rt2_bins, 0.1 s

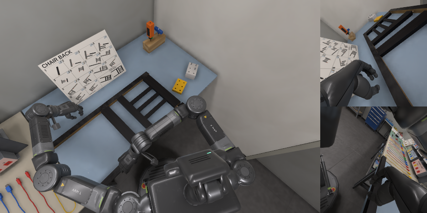R 212 217 56, 0 1 -100, -51 86 1, 19, tips 15 30 124, 23 64 125, 7 64 125, -10 40 66, -21 39 60. L 569 466 56, 1 0 -100, -50 86 -1, 20, tips 15 -30 124, 24 -64 125, 7 -64 125, -10 -40 66, -22 -39 60. Base. Camera 129 137 930, 39 -17 -90, -27 -96 7

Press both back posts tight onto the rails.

0 128 128 120 126 129 128 204 128 128 128 128 128 128 128 128 128 128 128 128 128 128 128 128 128 121 128 128 128 202 128 128 128 128 128 128 128 128 128 128 128 128 128 128 128 128 128 128
